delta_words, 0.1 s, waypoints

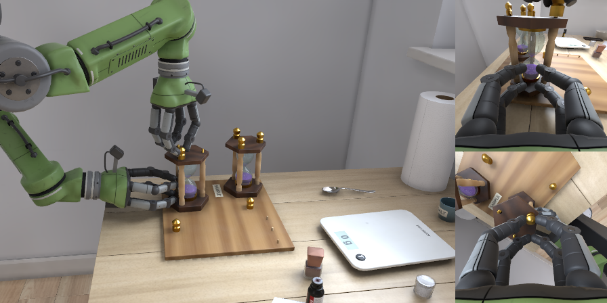R -97 348 802, 0 100 0, -61 0 -79, 11, tips 18 -14 146, 18 14 146, -18 5 146, -18 -6 145. L -110 457 811, 95 16 26, 27 -1 -96, 13, tips 18 15 146, 18 -15 146, -18 -15 147, -18 15 147. Base. Camera 506, 1 41 91, 100 -4 0

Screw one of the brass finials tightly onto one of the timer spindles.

R right 8 away 6 cw 28 close 11t500512495i500483493m500485492r500515492 L left 2 down 9 away 3 tipleft 1 open 1i500499501m500498501r500501500 B500500500
